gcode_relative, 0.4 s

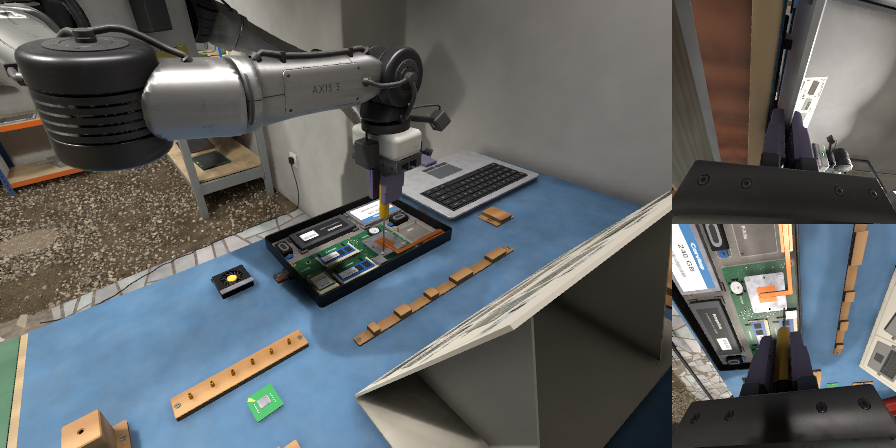R 585 -168 139, 1 0 -100, 80 -60 1, 16. L 639 231 12, 75 -66 0, 0 0 100, 5. Base. Camera 659 -672 406, -26 80 -54, 96 26 -7

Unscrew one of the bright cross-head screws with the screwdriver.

T1 G91 G1 X1.2 Y-3.4 Z-0.3 A0.3 B0.1 C-51.3 S0.0
T2 G91 G1 X0.0 Y0.0 Z0.0 A0.0 B0.0 C0.0 S0.0
